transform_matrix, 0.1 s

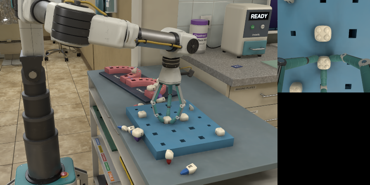R 465 -458 46, 0 0 -100, -49 -87 0, 26, tips 0 -19 199, 17 10 199, -16 9 199. Base. Camera 66 -1328 527, 29 88 -37, 95 -31 2
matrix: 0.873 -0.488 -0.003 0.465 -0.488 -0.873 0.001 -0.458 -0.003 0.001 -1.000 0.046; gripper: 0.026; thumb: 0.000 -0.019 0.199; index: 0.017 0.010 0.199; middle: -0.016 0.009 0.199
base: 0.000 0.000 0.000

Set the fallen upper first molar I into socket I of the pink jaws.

matrix: 0.873 -0.488 -0.003 0.465 -0.488 -0.873 0.001 -0.459 -0.003 0.001 -1.000 0.060; gripper: 0.011; thumb: 0.000 -0.008 0.195; index: 0.002 0.002 0.194; middle: -0.001 0.001 0.194
